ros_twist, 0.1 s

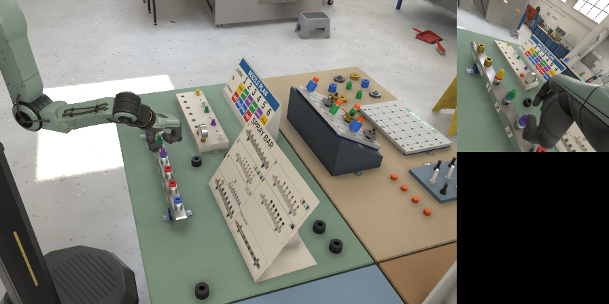R 358 -295 139, 7 1 -100, 100 0 7, 13, tips 22 34 128, 24 78 130, 8 53 87, -13 49 78. Base. Camera -339 -1176 977, 60 52 -61, 67 -74 3

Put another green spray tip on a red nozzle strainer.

twist: {linear: {x: 0.173, y: 0.083, z: 0.050}, angular: {x: 0.01, y: 0.04, z: -0.08}}
gripper: {position: 0.012}
thumb: {thumb_x: 0.000, thumb_y: 0.000, thumb_z: 0.000}
index: {index_x: 0.000, index_y: 0.000, index_z: 0.000}
middle: {middle_x: 0.000, middle_y: 0.000, middle_z: 0.000}
ring: {ring_x: 0.000, ring_y: 0.000, ring_z: 0.000}
cmd_vel: {linear: {x: 0.000, y: 0.000}, angular: {z: 0.00}}
